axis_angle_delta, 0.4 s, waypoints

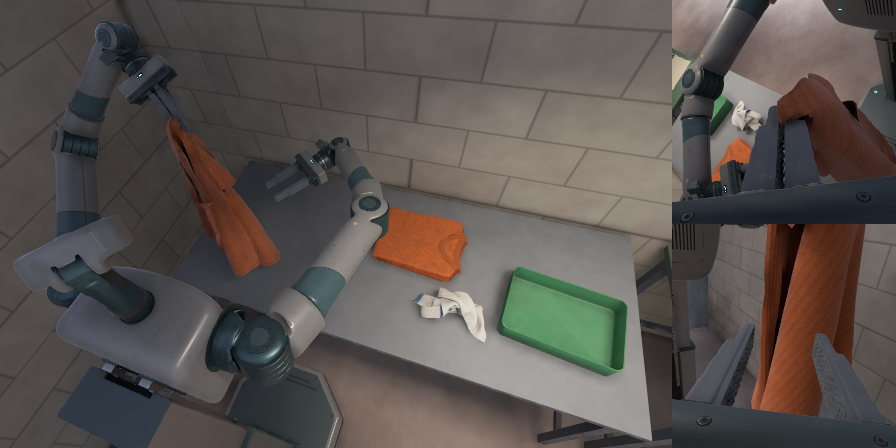R 568 15 490, -78 62 -10, 62 78 0, 58. L 482 146 786, -37 -67 -64, -62 69 -37, 3. Base. Camera -42 -505 1342, 52 27 -81, 33 -94 -10

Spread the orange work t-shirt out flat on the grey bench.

right position: 0.0 0.0 0.0
left position: -0.2 0.2 0.1; rotation: 0.33 0.78 0.53 14.0; gripper: 0.0
base: 0.0 0.0 0.0
